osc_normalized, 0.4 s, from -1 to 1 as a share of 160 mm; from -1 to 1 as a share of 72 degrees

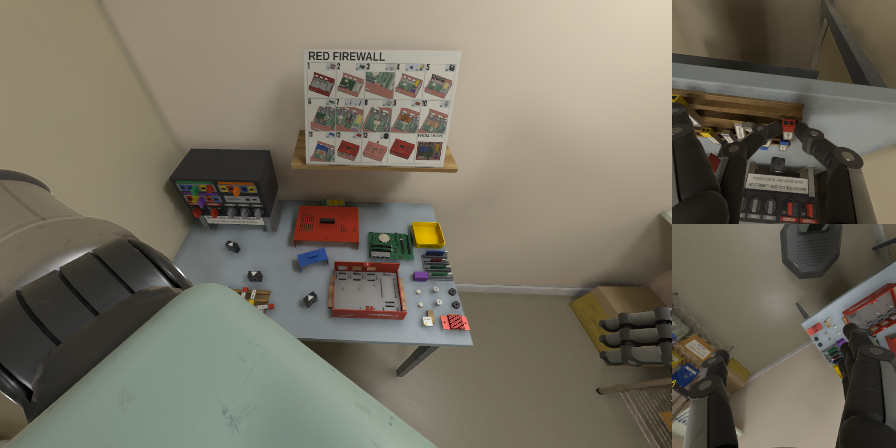R 384 -271 1329, 0 0 -100, 0 100 0, 126, tips 0 -75 145, 23 74 147, 0 74 147, -23 74 147. L 101 520 899, 44 24 -87, -54 84 -4, 12, tips 0 21 145, 23 -102 130, 0 -9 147, -23 -102 129. Base. Camera 116 44 1656, 54 36 -76, 56 -83 0

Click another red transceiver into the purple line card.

[0.000, 0.001, 0.000, 0.000, 0.000, 0.000, -1.00, 0.000, 0.000, 0.000, 0.000, 0.000, 0.000, 0.000, 0.000, 0.000, 0.000, 0.000, 0.000, 0.153, 0.232, 0.305, 0.000, 0.000, 0.000, 1.00, 0.000, 0.013, 0.004, 0.000, 0.048, 0.037, 0.000, -0.020, 0.008, 0.000, 0.047, 0.037, 0.000, 0.000, 0.000]
